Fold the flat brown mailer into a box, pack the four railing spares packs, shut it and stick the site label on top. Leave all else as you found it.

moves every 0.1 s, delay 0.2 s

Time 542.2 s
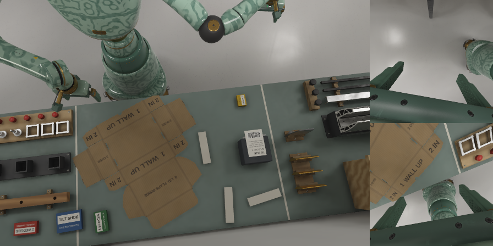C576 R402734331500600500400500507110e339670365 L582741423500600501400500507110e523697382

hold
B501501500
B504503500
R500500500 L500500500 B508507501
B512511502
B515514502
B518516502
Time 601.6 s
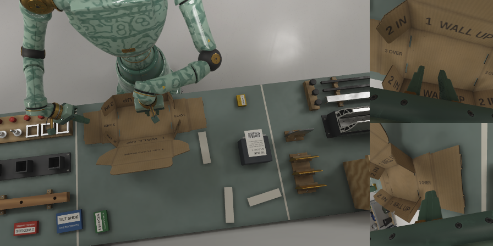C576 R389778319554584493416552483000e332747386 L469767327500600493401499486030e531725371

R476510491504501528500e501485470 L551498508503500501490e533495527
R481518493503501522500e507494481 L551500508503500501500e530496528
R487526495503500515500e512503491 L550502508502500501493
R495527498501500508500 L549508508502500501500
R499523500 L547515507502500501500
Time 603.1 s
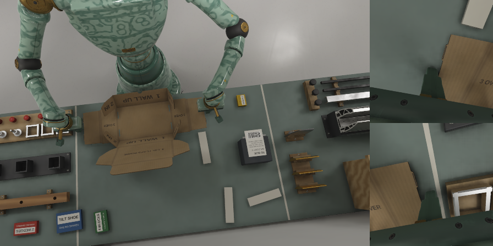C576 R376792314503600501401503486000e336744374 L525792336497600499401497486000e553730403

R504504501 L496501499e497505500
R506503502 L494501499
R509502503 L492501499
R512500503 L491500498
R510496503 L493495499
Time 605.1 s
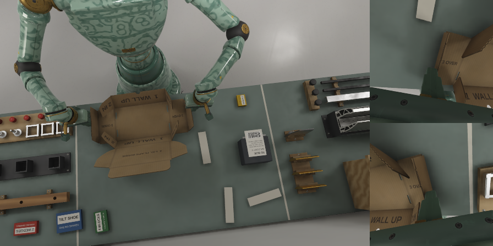C576 R394776317520598503403520486000e338741368 L507776333480598497403480486000e552728399

R501510501501500493500 L499510500499500507500
R501510500501500493500 L499510500499500506500
R501507500 L499506500499500504500
hold
hold
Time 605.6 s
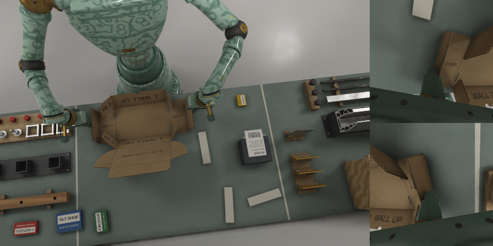C576 R394780317530595505406531487000e340745373 L507781333470595495406470486000e552731402

hold
R505494502501499491500 L489494498499501508500e497506502
R508489502502499483500 L480488496497501516500
R506491502502500482500 L484490497497500517500
R504495501502500485530 L492495498498500515528
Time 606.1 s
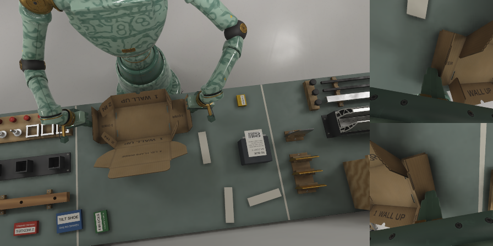C576 R396778317542591506410542487000e339746375 L503778332459591494410458487000e551732403

R503497501502500487500 L496497500498500513500
R503497501502500488540e505506508 L497497500498500513540
R506496501502500488530 L494497500498500513530
R511496502502500487522 L490496499498500513518
R514495502502500487500 L487495498498500513500
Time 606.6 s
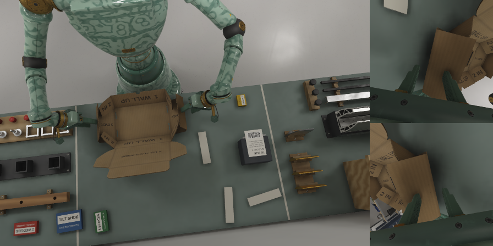C576 R398776318564576509425565489060e340749379 L500776331436576491424436489058e550735407

R515494502502500488496 L484494498498500512497
R519494503502500488500 L481494497498500512500
R521495504501500488500 L479495497498500512500
R521495504501500491500e515508504 L479496497499500509500
R522495504e515507501 L478496497500500505500
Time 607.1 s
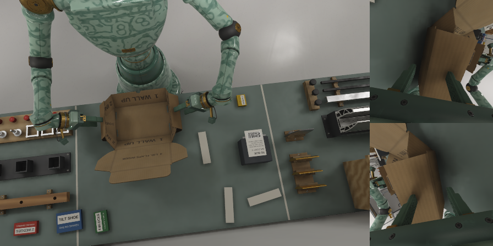C576 R408773319580558512442581491061e345752381 L490773330420559488442419492063e546740408

R523496504500500502500 L477496497500500499500
R521498503499500506505 L478497497500500494504
R521499503499500507500 L479499497501499492500e492502490
R521501504499500508507 L479502497502499492508
R520504504498500509500 L480505497501500492500
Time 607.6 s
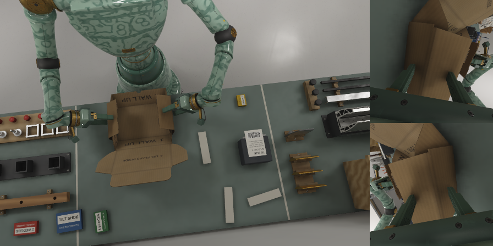C576 R420771321578561512440579491066e352754380 L478771328422561488440421491067e542742404

R518507503499500508511 L482506498501500492511
R511505502 L488504499501500495500
hold
R501501500499500500500
hold
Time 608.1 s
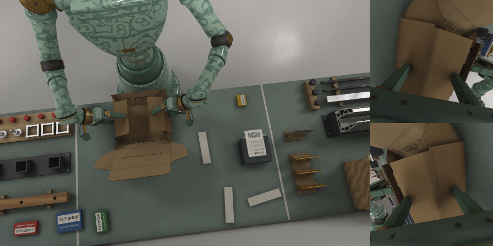C576 R427773322571569510431572490085e355754378 L471773327429570490431428490085e539742399

R501500501500500500500
hold
hold
R490492499501499498500e494499500 L509492502499500502500
R479484498501499496482e485496499 L520484504499500504481
R475482497501500495500e480493500 L525482505499500505500
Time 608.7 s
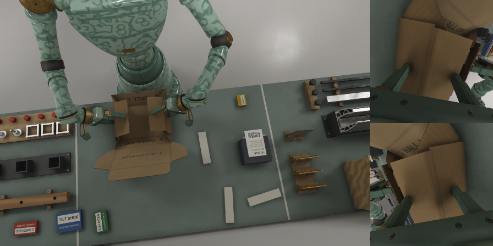C576 R425772322572569511432572490084e355754377 L473772327428569489432428490084e540742400

R473484496501500496465e480492500 L526484505500500505482
R472492496500500497500 L527491504
R470500496500500499495 L529500504500500501495
R470504496 L530505504
R470506496500500500495e487496504 L530506505500501500495
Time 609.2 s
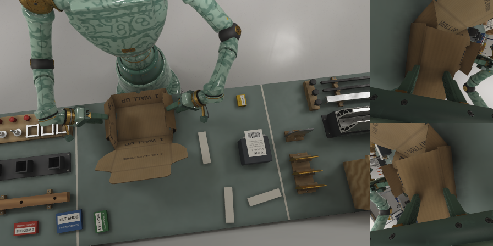C576 R410766319576564511436577491043e344750378 L488766330424564489437423490043e548737406

R470507496e489497504 L530506505
R472506496500500500496e489495503 L528506504500500500496
R483504497 L517504503
R495499499499498501500 L505499501499502499500
R497486500493489504500 L503486501495511494500
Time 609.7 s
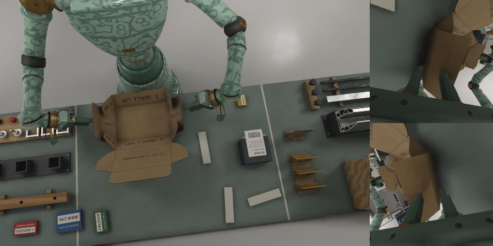C576 R396769317576564511437577491034e338748380 L502769332424564489437423491034e552734410

R496473500487479508500 L503473501490521489500
R498469500485474510500 L502469501488525486500
R501471501485474509513e496477470 L499471500488526486513e501485475
R507478502485474509500e504483473 L493478499488527487500
R513485503484474509526e510486475 L486485499488527487524
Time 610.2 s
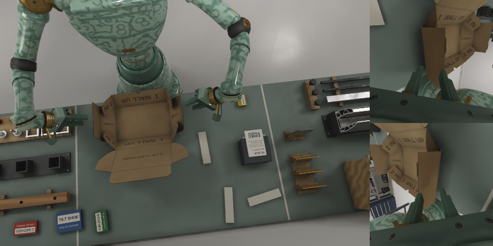C576 R395757317561577521438562452035e334738368 L503757332436577502427438529038e554726400

R518490503485474509500e514489477 L482491498489525487500
R522493504485474509515e515488477 L479494497488525487514
R524494504485474509500e513485478 L477495497488526487500
R523496504485474509516e513485479 L477496497488526487516
R519501504485474508500e513488484 L480502497488526487500
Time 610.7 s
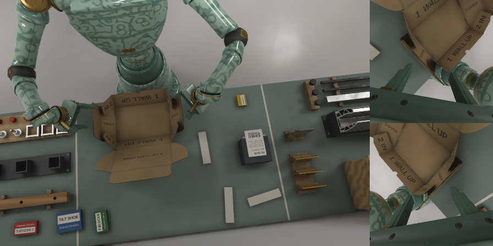C576 R405751319534592520466532412076e340730355 L493752330461592510442468575076e548723386

R516509503484475508517e514497490 L484509498488525487517
R511520502484475509500e513505498 L489520499488525487500
R506526501486477508500e509511504 L494526500489523488500
R503517501491486505500e505508504 L497517500493515493500
R501506501497495501500 L499506500
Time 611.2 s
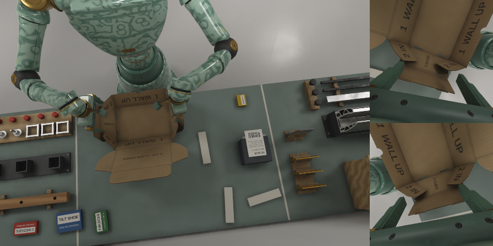C576 R412759320512599504510502401109e347730351 L486759329487599500481498598109e538729380

hold
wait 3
L499499501
hold
hold
L500500501
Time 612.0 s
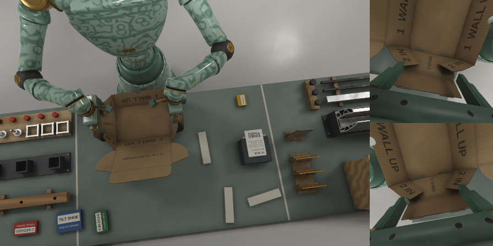C576 R413760320511599502514500401109e348731351 L485761329489599498486500599109e537730381

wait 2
R496509488505500502500 L505508489507497500500
R494517477510501503500 L509516479513494500500
R496518480508501502500 L507516482510495501500
R498514491504500501500 L503513492504498501500
R499511499 L501511499
